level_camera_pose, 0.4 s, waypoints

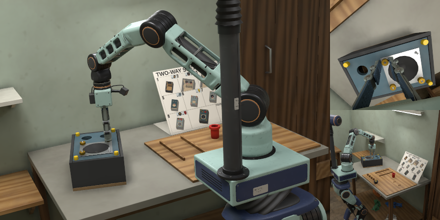R -262 650 1755, 0 100 0, 12 0 -99, 26. Base. Camera 796, -2 31 95, 100 7 0
R435662689500600500512500401026 B500500500

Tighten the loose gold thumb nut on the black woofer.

R434662689500600500589500454026
